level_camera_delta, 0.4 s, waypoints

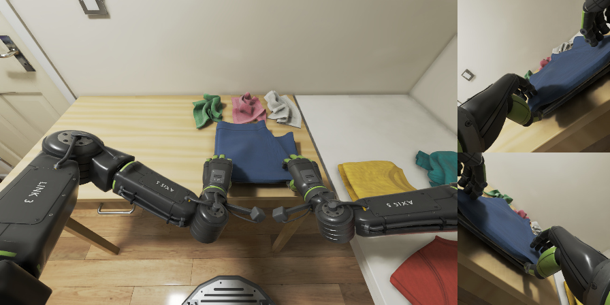R 183 486 333, -1 86 52, -11 -52 85, 36, tips 15 21 124, 21 72 125, 4 73 125, -12 73 122, -27 75 109. L -13 486 333, 0 85 52, -11 52 -85, 36, tips 15 -21 124, 21 -72 125, 4 -72 125, -13 -73 122, -28 -75 110. Base. Head 0 49. Camera 1345, 0 75 66, 100 0 0

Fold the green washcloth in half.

R501476482469493498501t500500500i500501500m499500499r500499500l500500500 L499476483470506502501t500501500i500500500m500500500r500500500l500500500 B500500500 E500500
